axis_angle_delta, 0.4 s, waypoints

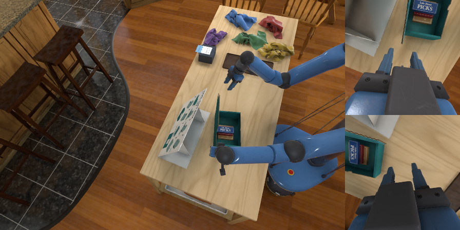R 644 -191 196, 30 10 -95, 34 -94 1, 45. L 720 244 201, 5 -43 -90, -100 6 -8, 45. Base. Camera 844 652 1296, 10 -48 -87, -99 -9 -7

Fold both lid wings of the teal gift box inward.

right position: 4.5 -1.3 0.2; rotation: 0.02 0.00 1.00 39.6
left position: 0.0 0.0 -0.1
base: 0.0 0.0 0.0
